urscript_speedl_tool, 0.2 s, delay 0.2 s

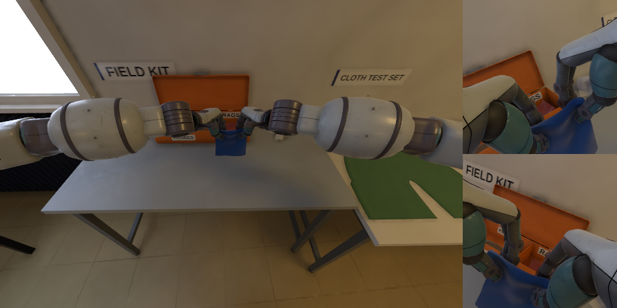R 40 422 540, -30 93 21, -18 -27 95, 0, tips 22 50 152, 30 70 154, 6 71 154. L -42 424 535, 30 93 21, -17 26 -95, 0, tips 21 -49 153, 30 -70 154, 6 -70 154. Base. Head 0 45. Camera 1447, 0 71 71, 100 0 0

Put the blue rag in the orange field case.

speedl(in_tool([-0.025, 0.169, -0.017, 0.32, 0.06, 0.12]), a=5) # right
rq_move(255) # right
set_thumb([0.000, 0.000, 0.000]) # right
set_index([0.000, 0.000, 0.000]) # right
set_middle([0.000, 0.000, 0.000]) # right
speedl(in_tool([-0.022, -0.168, -0.018, -0.33, 0.06, -0.09]), a=5) # left
rq_move(255) # left
set_thumb([0.000, 0.000, 0.000]) # left
set_index([0.000, 0.000, 0.000]) # left
set_middle([0.000, 0.000, 0.000]) # left
set_base([0.000, 0.000, 0.00])
set_head([0.00, 0.00])
